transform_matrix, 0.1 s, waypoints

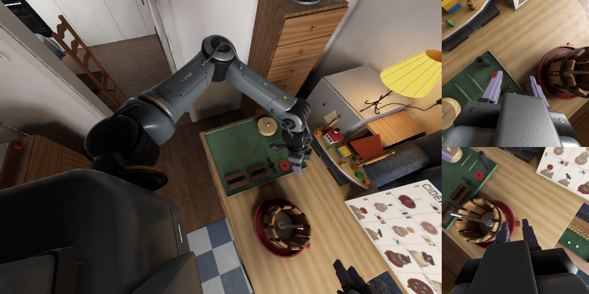R 500 -195 247, 43 44 -79, 72 -69 0, 30. L 572 151 216, 34 -36 -87, -74 -67 -1, 54. Base. Camera 180 59 824, 14 42 -90, 95 -32 0
right matrix: 0.547 0.721 0.425 0.500 0.568 -0.693 0.444 -0.195 0.615 -0.002 -0.788 0.247; gripper: 0.030
left matrix: 0.577 -0.744 0.337 0.572 -0.652 -0.668 -0.358 0.151 0.491 -0.013 -0.871 0.216; gripper: 0.054
base: 0.000 0.000 0.000

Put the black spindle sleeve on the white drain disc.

right matrix: 0.547 0.721 0.425 0.499 0.568 -0.693 0.444 -0.195 0.615 -0.002 -0.789 0.247
left matrix: 0.642 -0.646 0.414 0.589 -0.551 -0.764 -0.336 0.171 0.533 -0.013 -0.846 0.217
